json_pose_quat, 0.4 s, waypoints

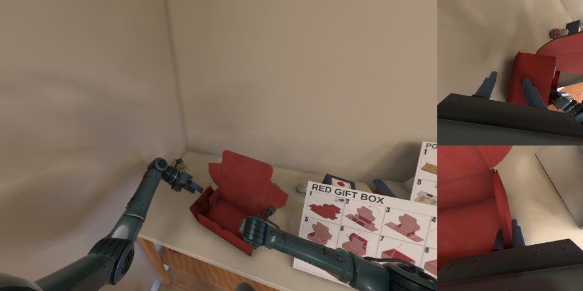R 439 -92 803, 44 -19 -88, -40 -92 0, 9. L 564 186 862, 18 -65 -74, -33 -75 58, 55. Base. Camera 116 14 1395, 84 13 -52, 15 -99 0
{"right": {"position": [0.439, -0.092, 0.803], "rotation": [0.049, 0.949, -0.196, 0.243], "gripper": 0.009}, "left": {"position": [0.564, 0.186, 0.862], "rotation": [0.332, 0.923, -0.130, 0.142], "gripper": 0.055}, "base": [0.000, 0.000, 0.000]}

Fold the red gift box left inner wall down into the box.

{"right": {"position": [0.437, -0.097, 0.790], "rotation": [0.058, 0.946, -0.193, 0.252], "gripper": 0.007}, "left": {"position": [0.538, 0.122, 0.857], "rotation": [0.326, 0.918, -0.121, 0.190]}, "base": [0.000, 0.000, -0.001]}
